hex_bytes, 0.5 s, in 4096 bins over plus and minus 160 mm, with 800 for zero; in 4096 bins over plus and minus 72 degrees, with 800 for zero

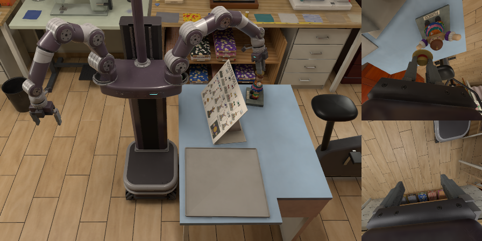R -626 1125 978, 0 100 0, 100 0 1, 94. L 477 1114 1376, 26 94 -23, 65 1 76, 25. Base. Camera 1374, 1 75 66, 100 -1 0

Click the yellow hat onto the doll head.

8008008008008008000008468438667FB8007F8D79800800800
